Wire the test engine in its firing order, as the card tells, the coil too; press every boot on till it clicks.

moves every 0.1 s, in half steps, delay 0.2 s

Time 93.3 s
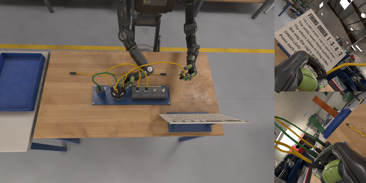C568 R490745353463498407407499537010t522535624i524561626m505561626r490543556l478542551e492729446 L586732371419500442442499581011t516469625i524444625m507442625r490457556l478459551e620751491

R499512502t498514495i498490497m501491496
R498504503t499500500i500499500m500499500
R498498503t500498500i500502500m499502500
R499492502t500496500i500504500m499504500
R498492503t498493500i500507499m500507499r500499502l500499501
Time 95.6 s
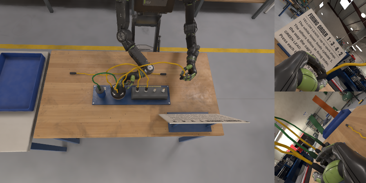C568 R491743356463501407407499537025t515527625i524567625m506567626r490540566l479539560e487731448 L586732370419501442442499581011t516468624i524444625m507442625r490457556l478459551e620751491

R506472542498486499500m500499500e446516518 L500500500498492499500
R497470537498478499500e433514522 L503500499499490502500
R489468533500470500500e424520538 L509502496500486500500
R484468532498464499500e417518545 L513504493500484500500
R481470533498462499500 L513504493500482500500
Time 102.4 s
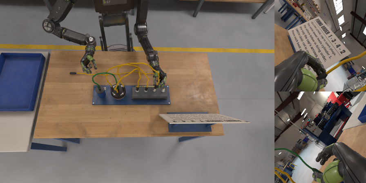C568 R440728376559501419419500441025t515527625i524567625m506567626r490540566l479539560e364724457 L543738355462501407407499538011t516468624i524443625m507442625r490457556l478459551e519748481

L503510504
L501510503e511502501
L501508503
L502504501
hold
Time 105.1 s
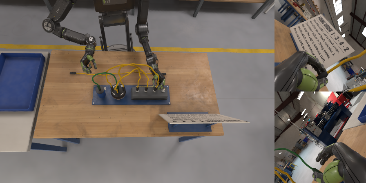C568 R440728377559500420420500441025t515527625i524567625m506567626r490540566l479539560e364724457 L543745355462499407407500538010t518467624i524442626m510442625r490457556l478459551e521748481

L495522502
hold
L495524504
L498524503504500500500t499472488
L499524502
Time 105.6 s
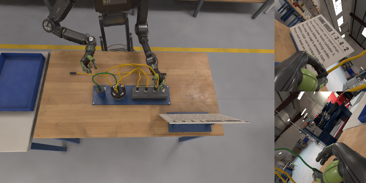C568 R440728377559500420420500441025t515527625i524567625m506567626r490540566l479539560e364724457 L543745355462499407407500538010t518466624i525442626m510441625r490457556l478459551e520748481

hold
hold
L499516502t499485495i498509497m497509496
L499508502t500499500i500500501m500501500
L499500502t500502500i500498500m501498500
L499494502t500504499i500496499m501496499
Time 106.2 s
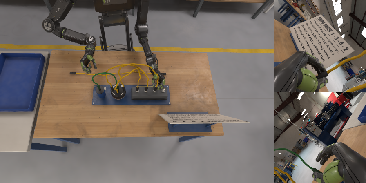C568 R440728377559500419419500441025t515527625i524567625m506567626r490540566l479539560e364724457 L543745355462499407407500538011t518467624i525441626m510440626r490457556l478459551e521749481

L499490502t498507499i500489499m500492499r500501502l500501501
Lt498507500i500492499m499493500r500500504l501503503
L502496505t498502500i499497499m497497500r500501503l501502505
Lt498499501m497501500r500503504
Lm497501500r500502504l500500502
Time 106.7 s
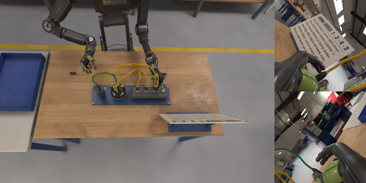C568 R440728376559501419419500441025t515527625i524567625m506567626r490540566l479539560e364724457 L542744355462501407407499538028t517475624i525431626m510432625r490458559l479461553e521749482

L503498502r500502503l500500502
Rt500497500i500502500m500503500 Lt500502500i500498500m499498500r500500502
L506494510r500500502l501500502
L509490521t500502500
L515488538r500500502l500500502
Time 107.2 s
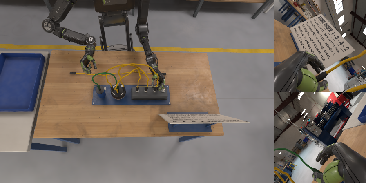C568 R440728376559501419419500441028t515526625i524568625m506568626r490540566l479539560e364724457 L543744355462501407407499538028t515474625i524431625m506432625r490460564l478461557e522749482

R498496503502496501500 L519484547501502498500e545516546
R492496507503490504500 L520484546504504493500e565512548
R486496508506482506500 L519486540506508490500e575504542
R479500509509474508500 L515490531510512487500
R472498509510468510500 L512494523512514482500
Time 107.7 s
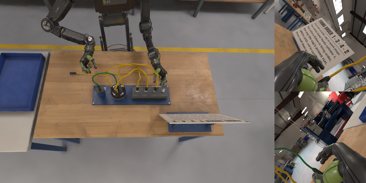C568 R439728377563503423423500436030t515524625i524569625m506570626r490540566l479539560e359719459 L547741365461504408408502539030t515475625i524430625m506431625r490460566l478461560e535752494

R469498510512466511500 L512498520513514480500
R471498511511466513500 L512498520513514480500
R472500509509466512500 L511496522513514480500
R472502509510466515500 L511496522513514480500
R472504509510466515500 L512498520513514480500
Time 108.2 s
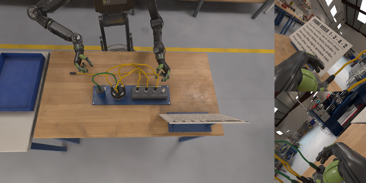C568 R432728380582517446445501417030t515524625i524569625m506570626r490540566l479539560e345699466 L550742371452522415415511551030t515475625i524430625m506431625r490460566l478461560e559746500

R474504510510466515500 L512500520513514480500
R474504510509468517500 L512500520513514480500
R475502509506468517500 L510500519512514482500
R479506509506474515500 L507500516511510485500
R484508507507482513500 L505500512507508488500
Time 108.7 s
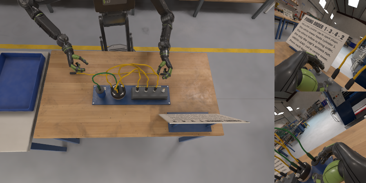C568 R425730383591533475473503404030t515524625i524569625m506570626r490540566l479539560e341688471 L552743377448542426425519563030t515475625i524430625m506431625r490460566l478461560e577734502

R488504505504486509500e500522512 L506500510506506490500
R488502505502486508500e499524513 L506500510507506492500
R484506507505482512500e500516509 L507500513509508489500
R480504507506476517500e502510501 L507502516512512484500
R476508510508472523500e503508495 L508504518512514482500
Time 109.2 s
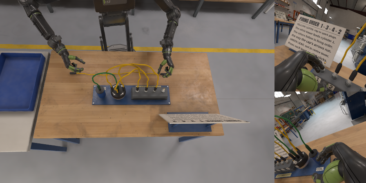C568 R421733385590544493489506401030t515524625i524569625m506570626r490540566l479539560e341692474 L554744380448553433432522570030t515475625i524430625m506431625r490460566l478461560e585727503

R476510510508472523500 L510506519512514482500
R476510510507472525500 L509506521513512480500
R478512511508474527500 L509506521513512480500
R478514511509476528500 L507508520513514480500
R478516511509476528500 L508508518513514480500
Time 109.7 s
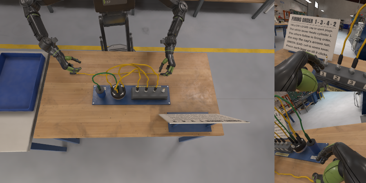C568 R414737388577561518512513402030t515524625i524569625m506570626r490540566l479539560e342694471 L556747385452569446445524580030t515475625i524430625m506431625r490460566l478461560e593714503

R478518511507478529500 L508508518513514480500
R480518512507480532500 L508510518513514480500
R480518512506482533500 L507510520513514480500
R481518510506486535500 L507512520515514481500
R482522513506490535500 L506512517515514481500
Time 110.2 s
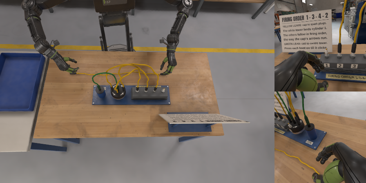C568 R407743391552577537526527407030t515524625i524569625m506570626r490540566l479539560e345697465 L559750391460583462461522589030t515475625i524430625m506431625r490460566l478461560e597705502

R483522514503494536500 L506514517513512480500
R483524514498498536500 L505514516513512480500
R483526514492502535500 L505514516513514480500
R483526514485506531500 L506514515513514480500
R482526515480510528500 L505518516513514480500
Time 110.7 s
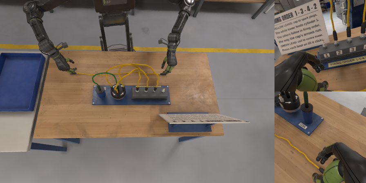C568 R401750394522588542520538410030t515524625i524569625m506570626r490540566l479539560e346698463 L561755395473594478476516596030t515475625i524430625m506431625r490460566l478461560e598701500

R484528516474512522500 L502518513513514480500
R487530515470512517500 L501518510513512480500
R490530513468508512500 L501518510513512480500
R494530510467506509500 L501518507512512482500
R495524509471504507500 L500514504511510485500
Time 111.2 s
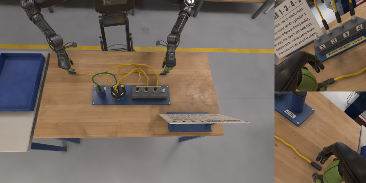C568 R396759397504598519504519402030t515524625i524569625m506570626r490540566l479539560e342692470 L563760399490599493491506599030t515475625i524430625m506431625r490460566l478461560e597701496

R498516508479502504500 L499510502508508491500
R500508504487500502500 L500504500503504495500
R501502503496500500500
L501500503501500498500
hold
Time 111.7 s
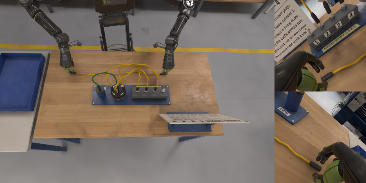C568 R395764398500600500502500400030t515524625i524569625m506570626r490540566l479539560e341691473 L563764400500600500499500600030t515475625i524430625m506431625r490460566l478461560e596701493

Rt500503500i500498500m500498500 Lt500498500m500501500
R499502497t500505499m500497499 L500502500t500495499i499501500m500502499
R501506494t501512497i499495499m500494498r500500498l500501498 L497510496t501487497i499505499m500506498r500499498l501499498
R502514488t499500500i500499500m500499500r500500501l501500500 L497520494t500496499i500501500m500502500r500499500l501500500e494506490
R501522482500498500500t499497501r500500501 L494530490t501490497i500504499m500505499r500499498l500500498e492510486
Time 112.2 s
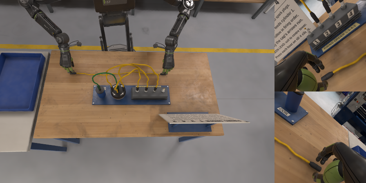C568 R395764397500600500501500400024t515528624i524567625m506567625r490540566l479539560e341692472 L563764400500600501499499600025t515472624i524431625m506432625r490460566l478461560e595702492

R502526485l500500501 L497532489t499507502i500500501m500498501r500500501l500500501
R500526491 L497530496
R502522497499500502500t500499500 L498522499497500501500t499508502
R502518501 L502520501
R501512503 L501514503
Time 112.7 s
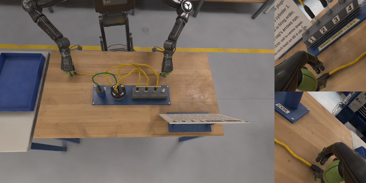C568 R395771393500600500502500400024t515527624i524566625m506567625r490540566l478539560e344699470 L562773397500600501499499600023t515472624i523433625m506434625r490460566l479461559e593705489

R499508502 L499508502
R499504502
L501504503
hold
hold
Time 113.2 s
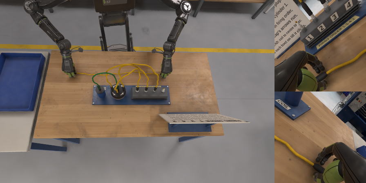C568 R395774393500600500502500400025t515527624i524567625m506567625r490540566l478539560e344700470 L562775397500600500499500600025t515473624i523433626m506433625r490460566l479461559e593706489

Rt500505500i500495500m500495500 Lt500494500i500505500m500504500
hold
Rt500505500i500494500m500495500 Lt500493500i500506500m500505500
Rt500504500i500494500m500495500 Lt500493499i500506499m500505500
Rt500504500i500494500m500495500 Lt501493499i500506500m500505500
Rt500499500m500500499 Lt501498499i500503500m500505500
Rt501508497i499497498m500497498r500500499l501500499 Lt501493498i500501499m500501499
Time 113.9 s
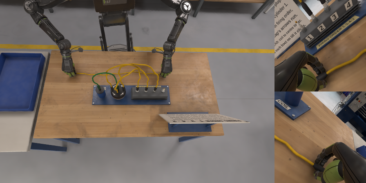C568 R395774393500600500502500400014t515531625i524560626m506561626r490540566l478539560e344701470 L562775397500600500499500600014t514469625i524441625m506439625r490460566l479461559e593706489

Rt502515495i498495497m500494497r500500497l501500497 Lt501486496i499504498m500503498r500500498l500500498
Rt502520494i498493497m500492497 L501504503t502479493i499506497m499506496r500500497
Rt502517494i498492497r500500497l501500497 Lt502481494i498507497r500500497l501500497
Rr500500497 Li498508497m500507497r500500497
Rr500500497l500500498 Lm500507497r500500497l501499498
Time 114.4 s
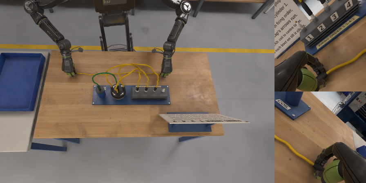C568 R395774393500600500502500400011t515533624i524559625m507560625r490540563l479539557e344701470 L562775397500600500499500600011t515467624i524442625m506440625r490460564l478461558e593706489

Rt501516495r500500497l500500498 Lr500500497l500500498
Lr500500497l500500498
Rr500501497l500501498
Lr500499497l500499498
hold
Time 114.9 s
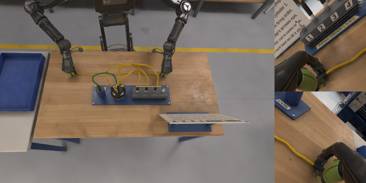C568 R395774393500600500502500400011t515533624i523559625m507560625r490540559l479539554e344701470 L562775397500600500499500600011t515467624i523442625m506441625r490460559l479460554e593706489

R499498502501500498500r500501498l500501498 L502500501
R500490500501500494500 L502494501498498503500r499499499l500499499
R499480497501500487500 L503482499497496510500
R498466495499500477500r499502499l500501500 L503466495492494518500
R496456491500500468500 L505452491489490524500r500499499l500499499
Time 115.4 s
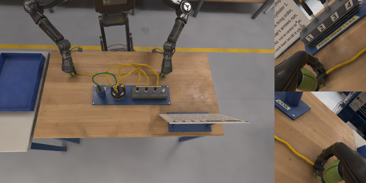C568 R395773393503600501503501400011t515533624i523559625m507560625r490541556l478541551e343698471 L562775397498600499498501600011t515467624i523441625m506440625r490458557l478459552e593706490

R496450486500500463500 L506450485489488528500
R497450480501500462500 L505450480488490530500
R498454476501500462500 L507452474486490529500
R501456473499502461500 L508454473489488528500
R503458474499502461500 L506456473489488528500
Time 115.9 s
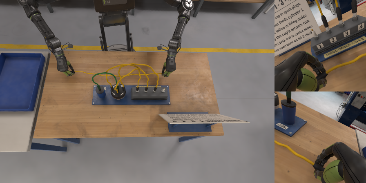C568 R396761389533594501503500400011t515533624i523559625m507559625r490543556l478542551e340688473 L562763392474596489488508599011t515467624i523441625m506440625r490457556l478458551e596703493

R507458474498502462500 L506458473486490529500t501483494r500499500
R515462477496504461500 L509462475486490529500
R524464477497504460500 L511464476488488530500
R533468477497504460500 L511466476488488530500e498500495
R543470481496504461500 L511470476489490528500
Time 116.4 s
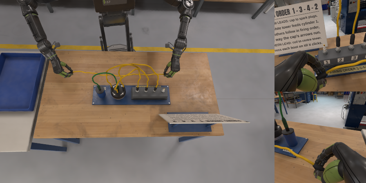C568 R399750381564576498500497400011t515533624i523559625m507559625r490543556l478542551e341690472 L563751384452584474474514596011t514467624i523441625m506440625r490457556l478458551e596703493

R551472483496506461500 L513472477489490528500
R559474485496508461500 L512474482488488530500
R565476486495510463500 L514476483488488530500
R570478489495512463500 L515478485487488527500
R577480490495514463500 L515480485487488527500
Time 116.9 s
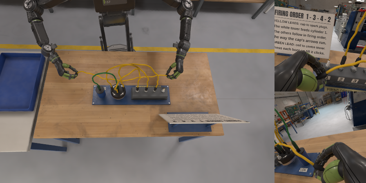C568 R413742375587548492493495400011t515533624i523559625m507559625r490543556l478542551e345705471 L566743376435565460460515590011t514467624i523441625m506440625r490457556l478458551e594706493

R578484491496516466500 L516482488488490530500
R579484494494520469500 L515484490488490530500
R580486497495524472500 L515488490488488530500
R576488499497528473500e553562495 L514488492488488530500
R573488500497532477500e562566496 L512492495489490528500
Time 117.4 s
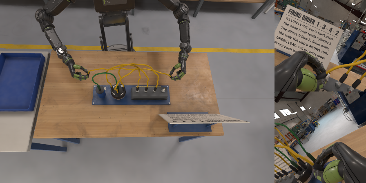C568 R434737371595518476476495403011t515533624i523559625m507559625r490543556l478542551e356723470 L570738372425540447447512584011t514467624i523441625m506440625r490457556l478458551e589717493

R567492503498534483500e566564496 L509494496487490527500
R563492503498536487500i500493498e572560494 L508496498486488529500
R555492504498536492500 L507496499489488528500
R545494505498532495500 L504498500491490525500
R532496504499524497500 L502498501492492518500
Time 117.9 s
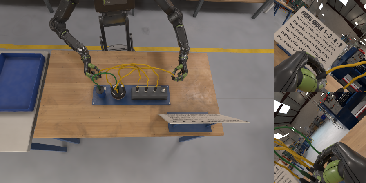C568 R453734370585502447447499415011t515533624i524559625m507559625r490543556l478542551e374740469 L573735370424513436436504577011t514467624i523441625m506440625r490457556l478458551e580728493

R517496503499516497500 L501500503493496512500
R505498503 L501496503497498505500
R499500502500502500500
L497496501500500500500
hold
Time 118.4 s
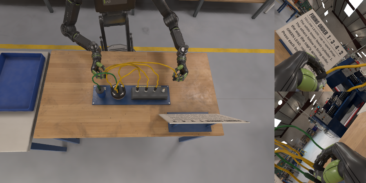C568 R459734370576500434434500424011t515533624i525559625m507560625r490543556l478542551e384745470 L574735369427500432432500573011t514467624i523441625m506440625r490457556l478458551e576733493

R499498502
hold
L495496502
R497500501
hold
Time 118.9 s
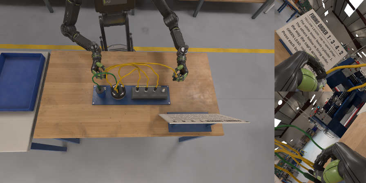C568 R459734370575500434434500425011t515533624i525559625m507560625r490543556l478542551e384745470 L574735369427500432432500573011t514467624i523441625m506440625r490457556l478458551e576733493

Lt502484495i499509497
hold
hold
R506498501 L493496496
R517498498 L485498489
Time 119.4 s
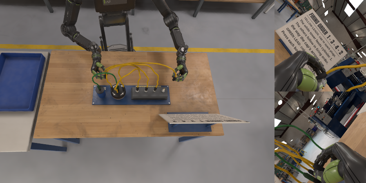C568 R459734370575500434434500425011t515533624i525559625m507560625r490543556l478542551e384745470 L574735369427500432432500573011t514467624i524442625m506440625r490457556l478458551e576733493

R533498494 L473500478498500499500
R552500490499502502500 L461500467
R559502485 L453500462498500499500
R557502484497500501500 L453504462
R546502482 L460502466498500499500
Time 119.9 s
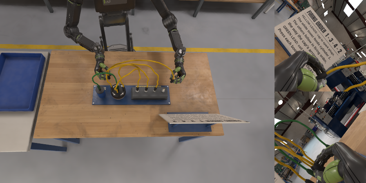C568 R468734368575500434434499425011t515533624i525559625m507560625r490543556l478542551e394748466 L567735363427500432432501573011t514467624i524442625m506440625r490457556l478458551e571734487

R535504483499500502500 L468502475
R521506487 L475504484
R511508492 L485506489e490498485
R505510496 L491508495
R500510500 L497510501
